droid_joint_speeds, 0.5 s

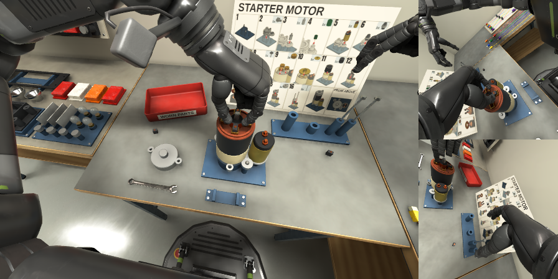R joints 122 67 -85 101 116 -79 -17, 461 -272 1063, 0 1 -100, 56 83 1, 92, tips 15 -7 124, 23 100 125, 6 100 125, -10 40 66, -22 39 60. L joints 116 37 -79 118 118 -64 -6, 337 3 1035, -1 -2 -100, 1 100 -2, 7, tips 15 -31 125, 15 -62 126, 6 -45 72, -10 -41 65, -21 -39 59. Torso joints 196. Base. Camera 139 12 1267, 53 12 -84, 17 -98 -3

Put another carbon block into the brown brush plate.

[0.00, 0.00, 0.00, 0.00, 0.00, 0.00, 0.00, 0.11, 0.000, -0.003, -0.002, -0.007, 0.005, -0.002, -0.003, -0.056, -0.017, 0.000, 0.000, 0.000, 0.000, 0.000, 0.000, 0.01, 0.00, 0.01, -0.01, 0.01, -0.01, 0.00, 0.93, 0.000, 0.000, 0.000, 0.000, 0.000, 0.000, 0.000, 0.002, 0.002, 0.000, 0.002, 0.001, 0.000, 0.000, 0.002, 0.000, 0.000, 0.000, 0.000]
